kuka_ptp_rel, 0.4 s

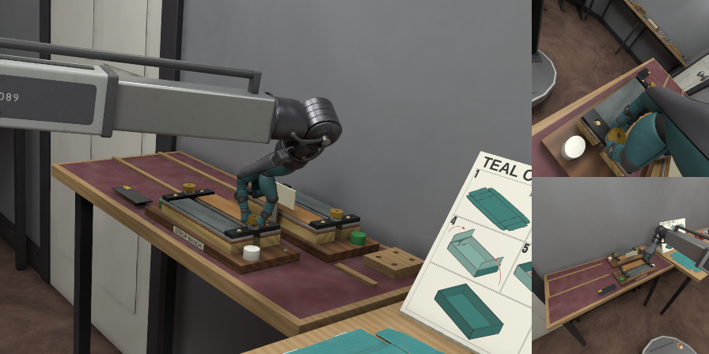R joints 2 85 239 32 -105 -120, 695 69 81, 0 0 -100, -51 86 0, 18, tips 16 30 122, 24 60 122, 7 64 122, -8 29 64, -17 31 56. Torso joints 665. Base. Camera 200 -1090 527, 39 88 -28, 92 -38 9

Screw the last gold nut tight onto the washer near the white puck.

PTP_REL {A1 1.53, A2 -0.72, A3 -86.6, A4 3.32, A5 27.34, A6 36.92}
GRIP(3.1)
SET_thumb({thumb_x -1.3, thumb_y 0.0, thumb_z -0.1})
